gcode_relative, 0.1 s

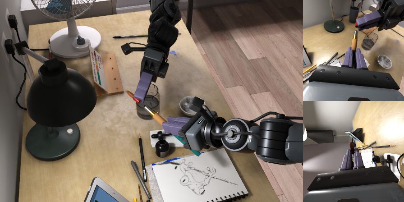R 445 -17 170, 67 65 -35, -9 -39 -91, 10. L 409 89 145, 38 -80 -46, -90 -43 -1, 12. Base. Camera 690 576 799, -30 -64 -71, -90 44 -1

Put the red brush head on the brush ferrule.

T1 G91 G1 X-2.9 Y3.6 Z-4.0 A0.0 B0.0 C0.0 S0.1
T2 G91 G1 X0.0 Y0.0 Z0.0 A0.0 B0.0 C0.0 S0.4
